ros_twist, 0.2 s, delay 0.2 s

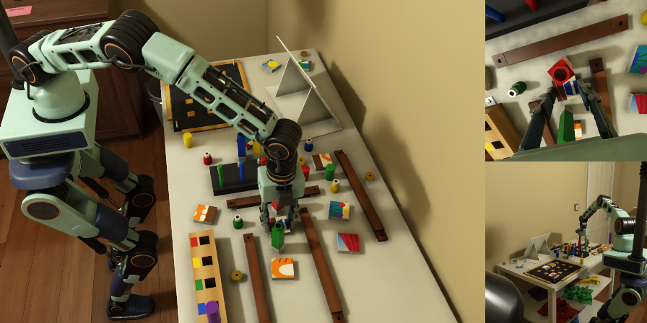R 543 -378 827, -1 0 -100, 100 -1 -1, 49. Base. Camera 383 -996 1730, 9 68 -73, 98 -17 -4

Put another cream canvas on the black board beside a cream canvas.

twist: {linear: {x: -0.003, y: 0.000, z: 0.131}, angular: {x: 0.02, y: -0.03, z: 0.00}}
gripper: {position: 0.041}
cmd_vel: {linear: {x: 0.000, y: 0.000}, angular: {z: 0.00}}
